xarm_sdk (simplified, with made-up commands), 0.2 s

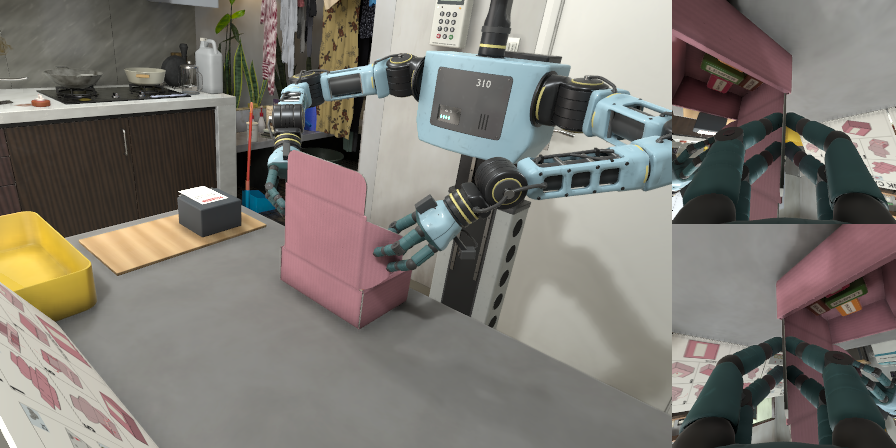R 561 -123 976, 45 57 -69, -75 66 5, 0, tips 18 -6 130, 19 7 130, -19 8 131, -19 -5 131. L 556 148 975, 47 -55 -69, 73 68 -5, 0, tips 19 7 130, 19 -6 130, -19 -7 131, -19 6 130. Base. Camera 1120 561 1334, -66 -63 -40, -72 69 8
right.set_servo_cartesian([561.4, -123.4, 975.5, 176.1, 46.4, -133.9])
right.set_gripper_position(0)
right.move_thumb(18.4, -6.3, 129.6)
right.move_index(18.6, 6.6, 130.0)
right.move_middle(-18.6, 7.8, 130.8)
right.move_ring(-18.6, -5.3, 130.8)
left.set_servo_cartesian([556.2, 148.3, 974.9, -176.0, 46.5, 136.0])
left.set_gripper_position(0)
left.move_thumb(18.8, 6.6, 129.7)
left.move_index(18.6, -6.5, 129.7)
left.move_middle(-18.6, -7.4, 130.5)
left.move_ring(-18.6, 5.8, 130.0)
base.move(0.0, 0.0, 0.0)

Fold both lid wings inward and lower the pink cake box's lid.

right.set_servo_cartesian([553.0, -113.1, 976.0, 169.2, 46.3, -149.4])
right.move_thumb(18.4, 8.1, 122.2)
right.move_index(18.6, -16.6, 116.3)
right.move_middle(-18.6, -16.4, 116.4)
right.move_ring(-18.6, 19.0, 115.8)
left.set_servo_cartesian([549.0, 138.1, 975.4, -169.1, 46.4, 151.5])
left.move_thumb(18.9, -7.5, 122.8)
left.move_index(18.6, 15.3, 117.0)
left.move_middle(-18.6, 16.1, 116.6)
left.move_ring(-18.6, -16.0, 117.1)
base.move(0.0, -0.1, 0.0)
